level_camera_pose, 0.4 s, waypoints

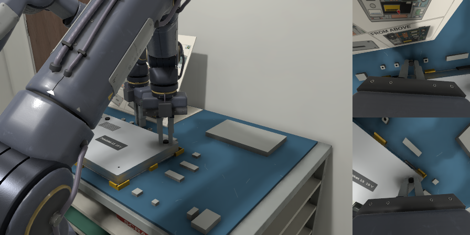R -35 377 760, 0 100 0, 100 0 6, 14. L -120 402 930, -1 100 -1, 56 0 -83, 14. Base. Camera 431, -1 39 92, 100 2 0
R491594440500600500600500506014 L470600482499600499556500417014 B500500500

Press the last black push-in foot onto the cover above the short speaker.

R491594440500600500600500506029 L470601482499600500556500417000
